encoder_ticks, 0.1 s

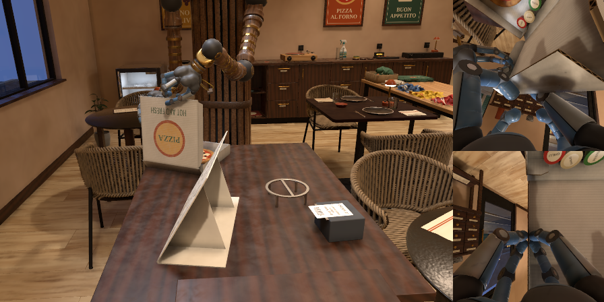R joints -15 -7 -1 110 -32 -52 -8, 698 -183 213, 83 -19 -52, 52 61 60, 9, tips 0 -15 178, 14 1 179, 1 14 180, -14 -1 178. L joints -6 32 -3 82 43 -98 -88, 766 -41 324, 8 -68 -73, 36 71 -61, 15, tips 0 1 179, 35 0 132, 0 -34 132, -34 0 132. Torso joints 578. Base. Camera 2166 497 624, -92 -19 -33, -20 98 -2
1873,1968,2039,3300,1687,1452,1954,9,0,-15,178,14,1,179,1,14,180,-14,-1,178,1979,2417,2018,2977,2536,937,1042,15,0,1,179,35,0,132,0,-34,132,-34,0,132,578,0,0,2048

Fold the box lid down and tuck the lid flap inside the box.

1869,1947,2031,3316,1673,1450,1970,21,0,-23,178,22,0,178,0,22,179,-23,0,178,1978,2414,2019,2980,2537,939,1042,16,0,1,179,34,0,133,0,-34,132,-34,0,132,578,0,0,2048
